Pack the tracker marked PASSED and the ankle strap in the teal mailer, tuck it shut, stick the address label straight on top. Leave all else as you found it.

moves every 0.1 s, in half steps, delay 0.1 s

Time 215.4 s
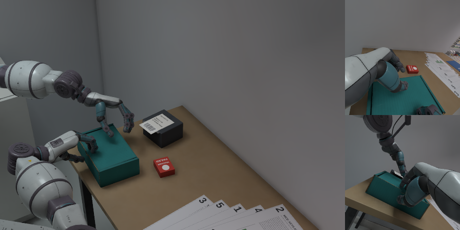C536 R422791590550578538568438539031t522532654i530583654m506584654e440767462 L449780614535569437408511461037t521467653i530420655m505400654e295757670

R499486498 L476484528556542482500t500497500i500504500e488478506
R496464497 L482488523553546486500t500497500e501484502
R505454504m499500500 L487486518545550488500t500497499i500503499m500502500e516500496
R519464515499500503500m500501500 L488486515537552488500t500501500i500501500m500501500e524530490
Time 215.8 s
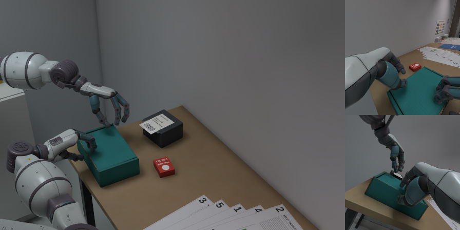C536 R422787590549578538568438539030t522532654i530583654m506582654e440766462 L444777620530585457405530495029t521461653i530425655m505400654e293754671

R538474525m500502500 L486492521530556489500t500499500m500504500e531546486
R558476538501502502500e505478504 L483492532521560489500i500499501m500506500e536554482
R574482547502502504500e504480507 L476490537511560487500m500509500
R590482557503502505500e503482510 L475488538505548488500m500510500
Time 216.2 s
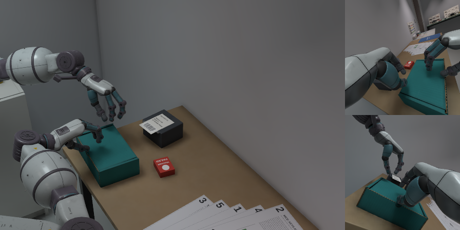C536 R429781595548579538569439539031t522532654i530583654m506583654e441761464 L440775625523592468415535540025t521460653i530425655m505404654e299762668

R602488562503502505500e502488517 L478490532503532492500m500511500
R607500564500502504500e501494524 L488494515501518497500m500511500
R603514564500502504500e499502532 Lm500511500
R594526560e498506535 Lt501491498i500506498m500501499
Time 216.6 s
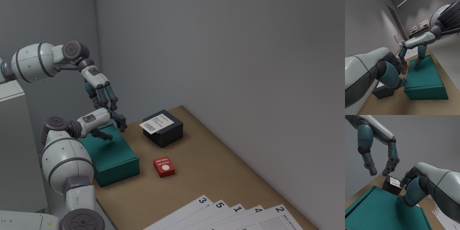C536 R453779610546581536573442537031t521532654i530583654m506583654e441758470 L436773632521591464432540561017t521459653i530425655m505419655e302765666

R577536553501500502500e496514531 Lt500501500i500499500m500499500
R560540541e495520525 Lt500502500i500499500m500502500
R540536529e496518518
R521524514 Li500499500
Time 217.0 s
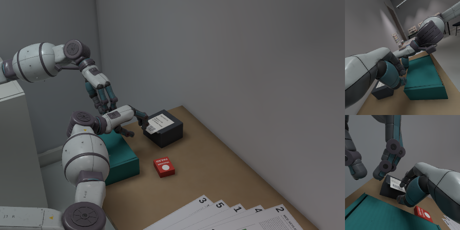C536 R467785619544582536574444537031t521532654i530583654m506583654e441760475 L436773632520591464431539561014t522458653i530426655m505421654e302765666

hold
hold
L498500501
hold
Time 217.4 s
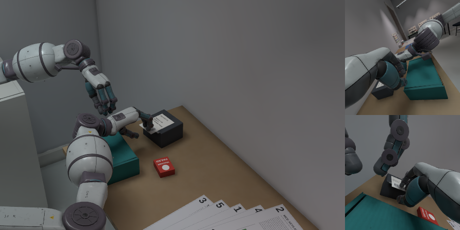C536 R470788621544582536574444537031t521532654i530583654m506583654e441761477 L436773631520591464431539561015t522460653i530425655m506424654e302765666

hold
L501502502
hold
hold
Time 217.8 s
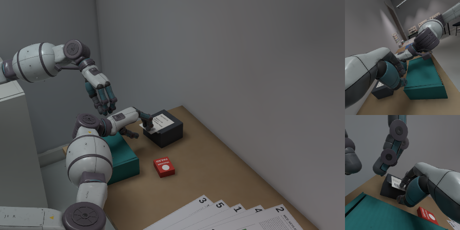C536 R470788621545582537574443537031t521532654i530583654m506583654e441761477 L436773632520591464431539561015t522460653i530425655m506424654e302765667

R508500507t500502500
R515500515t500504500i500496500m500496500
R519500519t500504499i500498500m500499500
R521500518t501512497i499493498m500496499
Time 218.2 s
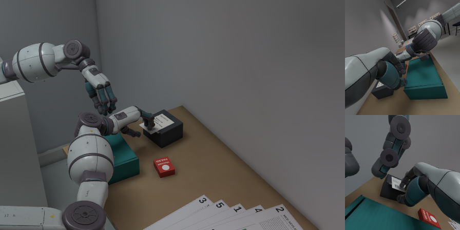C536 R472788623544582537574443537026t522535654i530582655m506582654e440761478 L436773632520591464431539561015t522460653i530425655m506424654e302765666

R519498515t500501500i500499500m500498500
R515498512t500503499i500497499e499494512
R511500508t500508498i500494499m500497499
Rt500497501i500502501m500501500
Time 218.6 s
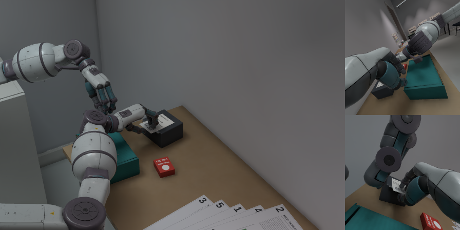C536 R476788627545582536574443537018t522540652i530578654m506579654e440761481 L436773632520591464431539561015t522460653i530425655m506424654e302765666

Rt500499501i500502501m500499500
Rt500499500i500502500
Rt499495501i500501501m500500501
R500500500i500501501
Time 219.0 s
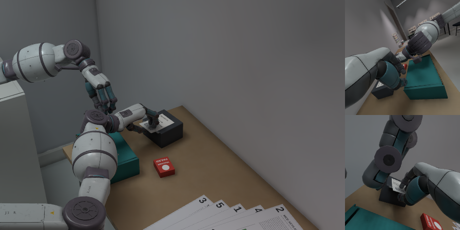C536 R476788627545582537574443537017t522541652i530578654m506579654e440761481 L436773632520591464431539561015t522460653i530425655m506424654e302765666

Rt499500501i500499501
Rt500504501i500494500
Rt500506500i500493500
Rt500506500i500493500
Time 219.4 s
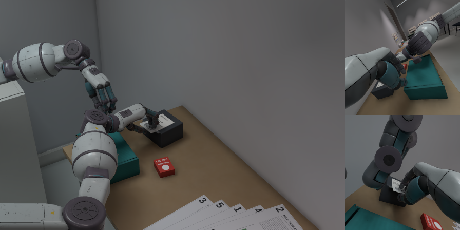C536 R476788627545582537574443537017t521541654i530576655m506580655e440761481 L436773632520591464431539561015t522460653i530425655m506424654e302765666

Rt500506499i500493499m500500499
Rt500501499i500497499m500498499
Rt501506498i500494498m500497499
hold
